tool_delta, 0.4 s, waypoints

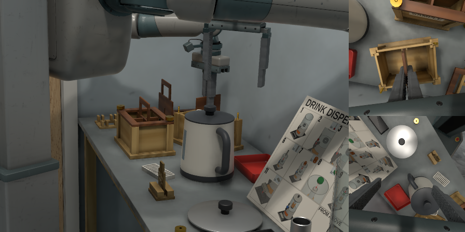R 154 288 1379, 0 100 0, -90 0 44, 128. L 122 464 1778, 0 100 -1, -63 0 78, 5. Base. Camera 597, 1 27 96, 100 -3 0

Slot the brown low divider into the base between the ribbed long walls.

R500500500 L500501555500500500495 B500500500
